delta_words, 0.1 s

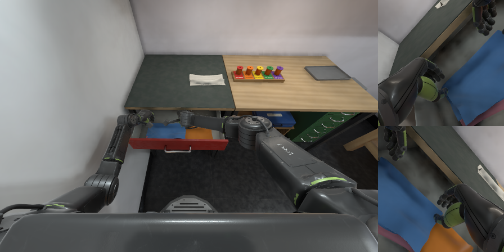R -47 666 498, -2 100 10, -22 -10 97, 25, tips 15 27 124, 21 67 125, 4 67 125, -13 68 121, -28 70 109. L -240 667 502, 4 99 15, -27 16 -95, 25, tips 15 -27 124, 21 -67 125, 4 -67 126, -12 -67 122, -27 -69 109. Base. Head 0 54. Camera 1415, 0 81 58, 100 0 0

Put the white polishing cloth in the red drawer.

R up 15 near 2 tipaway 0 open 1t500500500i500500500m500500500r500500500l500500500 L right 1 up 15 near 2 tipaway 0 open 1t500501500i500500500m500500500r500500500l500500500 B500500500
